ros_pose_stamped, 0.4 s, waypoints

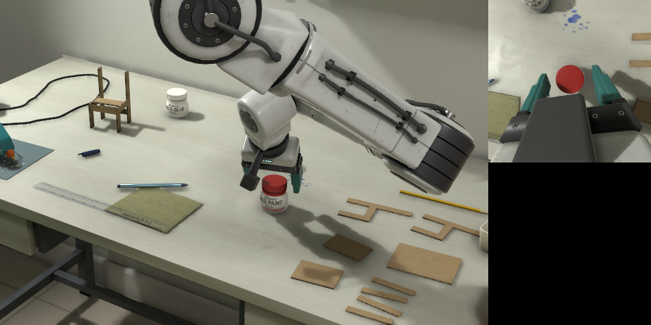R 550 410 57, 24 44 -86, 88 -47 0, 74. Camera 152 -842 783, 23 85 -47, 97 -25 2
pose: {position: {x: 0.5498, y: 0.4096, z: 0.0570}, orientation: {x: -0.828, y: -0.496, z: -0.224, w: 0.135}}
gripper: {position: 0.0736}

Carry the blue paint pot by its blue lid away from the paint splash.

pose: {position: {x: 0.5500, y: 0.4119, z: 0.0668}, orientation: {x: -0.829, y: -0.495, z: -0.223, w: 0.135}}
gripper: {position: 0.0741}
